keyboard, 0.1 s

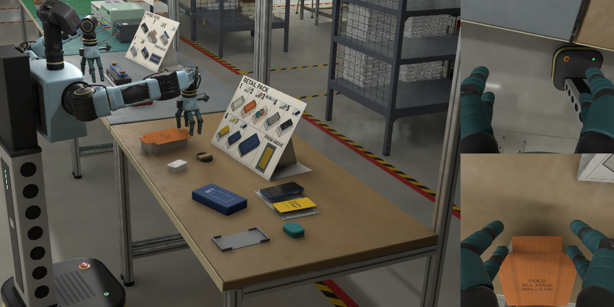R -154 899 2472, -1 100 0, 56 1 -83, 79, tips 18 -48 131, 19 47 131, -19 48 131, -19 -48 131. L -585 764 2748, 0 100 0, 54 0 -84, 112, tips 19 66 131, 19 -66 131, -19 -66 131, -19 66 131. Base. Camera 962, 0 38 93, 100 -1 0

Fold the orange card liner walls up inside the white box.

R> a5 r3 s3 q5 z6 index 0 1 0 middle 0 1 0 ring 0 -2 0
